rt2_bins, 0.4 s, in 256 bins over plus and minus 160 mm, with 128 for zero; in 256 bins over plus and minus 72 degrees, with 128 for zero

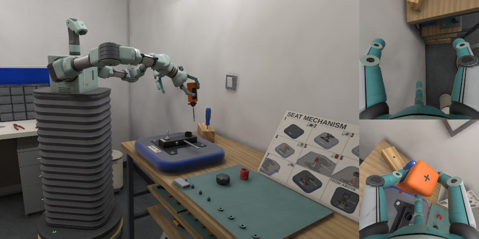R 741 -95 298, 71 35 -61, 59 -77 24, 44, tips 0 -38 146, 22 14 145, -24 11 145. L 536 306 266, 50 -31 -81, -50 -86 1, 142, tips 0 82 147, 71 -41 147, -71 -41 147. Base. Camera 768 -1506 479, -7 97 -24, 100 8 3

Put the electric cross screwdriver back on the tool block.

0 159 181 112 136 135 105 203 128 128 128 128 128 128 128 128 128 128 128 128 128 128 128 0 128 128 128 128 128 128 128 128 128 128 128 128
